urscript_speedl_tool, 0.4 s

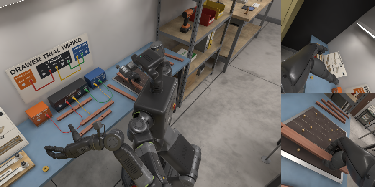R -64 1122 1235, -5 100 5, 66 0 76, 22, tips 16 28 124, 21 65 126, 4 64 125, -12 63 121, -28 61 110. L -318 685 433, -81 14 57, 56 -9 82, 96, tips 15 12 123, 21 -106 124, 4 -106 125, -13 -107 122, -28 -104 102. Base. Camera 1994, 0 71 70, 100 0 0

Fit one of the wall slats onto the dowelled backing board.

speedl(in_tool([0.001, 0.040, -0.012, -0.01, 0.02, -0.02]), a=5) # right
rq_move(237) # right
set_thumb([0.000, 0.000, 0.000]) # right
set_index([0.000, 0.000, 0.000]) # right
set_middle([0.000, 0.000, 0.000]) # right
set_ring([0.000, 0.000, 0.000]) # right
set_little([0.000, 0.000, 0.000]) # right
speedl(in_tool([0.000, -0.001, 0.001, 0.00, 0.00, 0.00]), a=5) # left
rq_move(0) # left
set_thumb([0.000, 0.000, 0.000]) # left
set_index([0.000, 0.000, 0.000]) # left
set_middle([0.000, 0.000, 0.000]) # left
set_ring([0.000, 0.000, 0.000]) # left
set_little([0.000, 0.000, 0.000]) # left
set_base([0.000, 0.000, 0.000])
